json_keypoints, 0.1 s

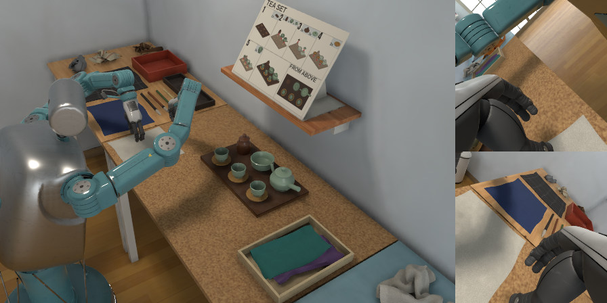R 662 42 142, 0 0 -100, 8 100 0, 44, tips 15 17 124, 21 77 125, 4 76 126. L 477 57 142, 0 0 -100, 8 100 0, 45, tips 15 -17 125, 21 -76 126, 4 -77 126. Base. Camera -99 -1294 1098, 49 64 -59, 80 -60 1
{"right": {"points": [661.6, 41.5, 262.2, 659.5, 9.6, 142.2, 664.4, 73.7, 142.3], "thumb": [15.1, 17.2, 124.4], "index": [21.0, 76.5, 125.2], "middle": [3.8, 76.5, 125.7]}, "left": {"points": [477.5, 56.3, 261.5, 479.7, 88.9, 141.6, 474.3, 24.3, 141.5], "thumb": [15.2, -16.8, 124.6], "index": [20.8, -76.3, 125.9], "middle": [3.9, -77.0, 125.6]}, "base": [0.0, 0.0, 0.000]}

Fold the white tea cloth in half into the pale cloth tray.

{"right": {"points": [661.2, 41.5, 262.5, 659.1, 9.5, 142.5, 664.0, 73.8, 142.6], "thumb": [15.2, 17.1, 124.4], "index": [21.0, 77.0, 125.1]}, "left": {"points": [477.1, 56.3, 261.7, 479.3, 89.0, 141.8, 473.9, 24.2, 141.7], "thumb": [15.3, -16.4, 124.5], "index": [20.7, -76.4, 125.9], "middle": [4.0, -77.0, 125.6]}, "base": [-0.9, 52.2, 0.000]}
